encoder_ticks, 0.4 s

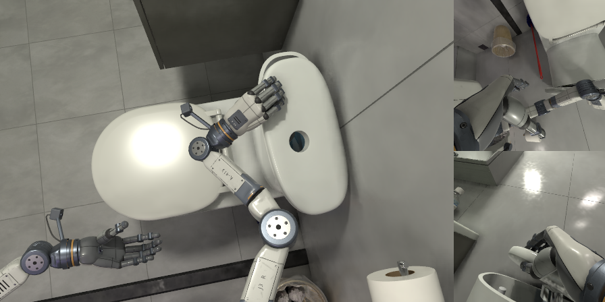R joints 80 36 -99 70 -21 -102 113, 619 -385 776, 53 -80 -28, 1 -32 95, 23, tips 15 23 124, 21 62 125, 4 61 124, -12 60 120, -28 60 109. L joints 60 62 -75 126 139 -33 132, 338 -29 738, 18 -92 35, 35 39 85, 96, tips 15 12 123, 21 -105 124, 4 -107 125, -13 -107 122, -28 -104 102. Torso joints 245. Camera 330 -210 1583, 18 -5 -98, -18 -98 2
2960,2462,927,2848,1812,883,3330,23,15,23,124,21,62,125,4,61,124,-12,60,120,-28,60,109,2730,2748,1195,3480,3633,1671,3550,96,15,12,123,21,-105,124,4,-107,125,-13,-107,122,-28,-104,102,245

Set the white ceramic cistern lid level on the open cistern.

2966,2428,940,2759,1808,951,3343,8,19,59,111,20,44,118,4,57,122,-12,60,121,-28,61,109,2727,2749,1195,3480,3634,1672,3546,96,15,12,123,21,-106,124,4,-107,126,-13,-107,122,-28,-104,102,245
